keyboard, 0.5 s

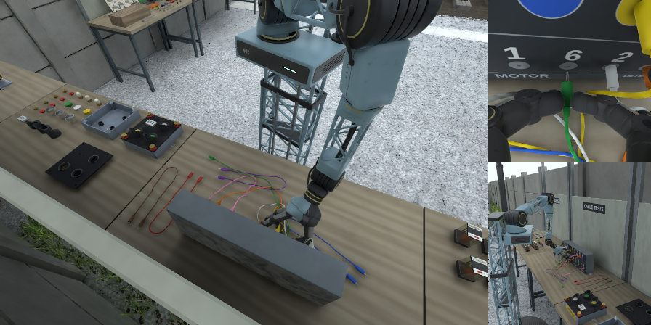R 122 790 274, -47 74 -49, -83 -17 53, 5, tips 0 -18 160, 30 94 177, 0 11 162, -30 95 177. Camera 855, -2 78 62, 100 3 0

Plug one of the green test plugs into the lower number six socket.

> a5 r1 s7 x5 middle 0 -1 -2 ring 0 0 -1
